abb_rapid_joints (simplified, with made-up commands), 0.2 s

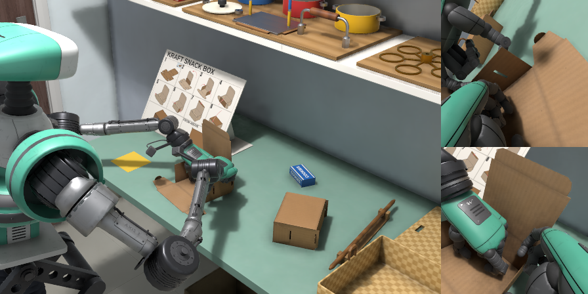R joints 46 42 -48 107 45 -46 33, 554 -52 55, 11 38 -92, 90 36 26, 36, tips 13 11 111, 15 81 112, 6 44 75, -10 40 67, -22 39 60. L joints 53 27 -52 86 67 -58 -44, 561 17 -2, 23 -3 -97, -19 98 -8, 19, tips 17 -23 105, 17 -71 108, 6 -43 74, -10 -40 66, -22 -39 59. Torso joints 219. Base. Camera -254 -1245 984, 50 72 -49, 82 -57 0
T_ROB_R: MoveAbsJ [45.6,41.7,-48.2,106.9,45.2,-46.2,32.9], v10, fine, tool0;
T_ROB_R: g_MoveTo 35.9;
T_ROB_R: Set_thumb [13.2,11.5,111.3];
T_ROB_R: Set_index [15.0,81.1,112.4];
T_ROB_R: Set_middle [6.3,43.6,74.6];
T_ROB_R: Set_ring [-9.7,40.1,66.6];
T_ROB_R: Set_little [-21.5,39.1,60.0];
T_ROB_L: MoveAbsJ [53.5,27.3,-52.1,86.5,67.0,-58.0,-44.1], v10, fine, tool0;
T_ROB_L: g_MoveTo 19.4;
T_ROB_L: Set_thumb [16.6,-22.7,105.0];
T_ROB_L: Set_index [16.8,-70.9,107.5];
T_ROB_L: Set_middle [6.4,-43.2,74.1];
T_ROB_L: Set_ring [-9.6,-39.9,66.0];
T_ROB_L: Set_little [-21.7,-39.3,59.4];
Set_torso [219.5];
Set_base [0.0,0.0,0.0];

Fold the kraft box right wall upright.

T_ROB_R: MoveAbsJ [45.9,42.2,-48.8,107.2,44.7,-45.9,34.0], v20, fine, tool0;
T_ROB_R: g_MoveTo 37.9;
T_ROB_R: Set_thumb [19.2,9.5,117.3];
T_ROB_R: Set_index [15.0,86.1,119.4];
T_ROB_R: Set_middle [6.3,43.6,74.7];
T_ROB_R: Set_ring [-9.8,40.1,66.6];
T_ROB_R: Set_little [-21.4,39.1,60.1];
T_ROB_L: MoveAbsJ [52.1,27.0,-52.2,84.7,67.8,-56.1,-46.2], v60, fine, tool0;
T_ROB_L: g_MoveTo 22.7;
T_ROB_L: Set_thumb [19.8,-19.4,109.9];
T_ROB_L: Set_index [16.9,-71.5,108.0];
T_ROB_L: Set_middle [6.4,-43.6,73.6];
T_ROB_L: Set_ring [-9.6,-39.9,66.1];
T_ROB_L: Set_little [-21.5,-39.4,59.4];
Set_base [0.1,0.0,0.0];
